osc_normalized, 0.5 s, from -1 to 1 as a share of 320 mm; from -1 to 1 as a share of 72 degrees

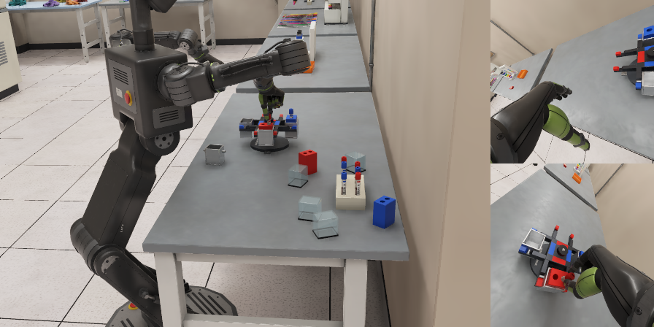R 442 -56 996, 2 0 -100, 83 55 2, 4, tips 16 33 124, 16 58 125, 7 45 63, -10 43 56, -22 42 50. L 422 275 1048, 0 0 -100, -100 0 0, 96, tips 15 12 123, 21 -106 124, 4 -106 125, -13 -107 122, -28 -104 102. Base. Camera -639 -1641 1606, 48 79 -38, 84 -54 -5

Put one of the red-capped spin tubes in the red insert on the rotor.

[0.001, -0.001, -0.006, 0.000, 0.000, 0.000, 1.00, -0.004, -0.018, 0.006, -0.003, 0.017, 0.006, 0.000, 0.000, 0.000, 0.000, 0.000, 0.000, 0.000, 0.000, 0.000, 0.000, 0.000, 0.000, 0.000, 0.000, 0.000, -1.00, 0.000, 0.000, 0.000, 0.000, 0.000, 0.000, 0.000, 0.000, 0.000, 0.000, 0.000, 0.000, 0.000, 0.000, 0.000, 0.000, 0.000, 0.000]
